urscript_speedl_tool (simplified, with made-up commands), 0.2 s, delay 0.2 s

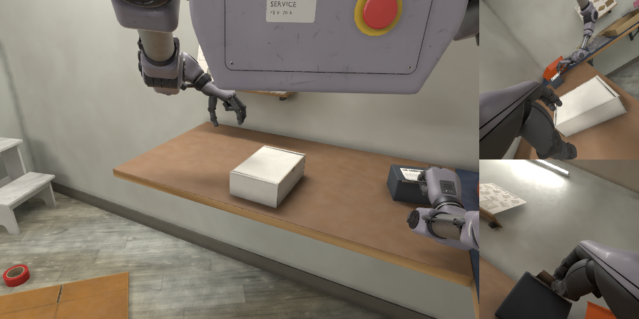R 526 440 820, 20 44 88, 9 -90 43, 0, tips 15 40 124, 21 52 126, 5 52 125, -12 41 58, -27 38 54. L -33 344 1038, 23 97 -7, -93 24 29, 73, tips 15 -3 124, 24 -90 126, 5 -91 125, -11 -40 66, -27 -38 60. Base. Camera 1350, 1 42 91, 100 -2 0

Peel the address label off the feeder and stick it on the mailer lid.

right: speedl(in_tool([-0.002, 0.114, -0.103, 0.00, 0.00, 0.00]), a=5)
right: rq_move(254)
right: set_thumb([0.000, 0.000, 0.000])
right: set_index([0.000, 0.000, 0.000])
right: set_middle([0.000, 0.000, 0.000])
right: set_ring([0.000, 0.000, 0.000])
right: set_little([0.000, 0.000, 0.000])
left: speedl(in_tool([0.000, 0.000, 0.000, 0.00, 0.00, 0.00]), a=5)
left: rq_move(62)
left: set_thumb([0.000, 0.000, 0.000])
left: set_index([0.000, 0.000, 0.000])
left: set_middle([0.000, 0.000, 0.000])
left: set_ring([0.000, 0.000, 0.000])
left: set_little([0.000, 0.000, 0.000])
set_base([0.000, 0.000, 0.00])
